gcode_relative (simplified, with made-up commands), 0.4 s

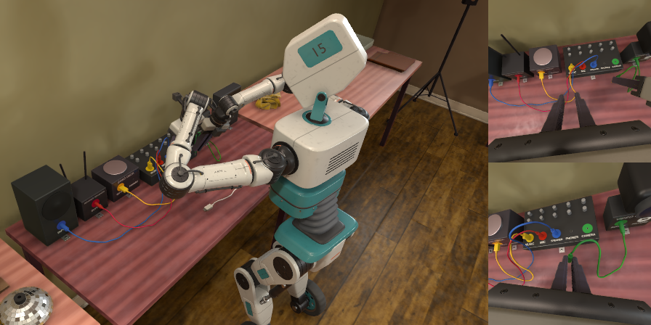R 504 161 127, 36 26 -90, -2 -96 -28, 10. L 418 340 253, 37 7 -93, 20 -98 0, 26. Base. Camera -583 1074 1180, 52 -59 -61, -68 -72 11

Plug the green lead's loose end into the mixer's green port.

T1 G91 G1 X58.0 Y-19.2 Z1.8 A-7.8 B-13.4 C5.9 S0.3
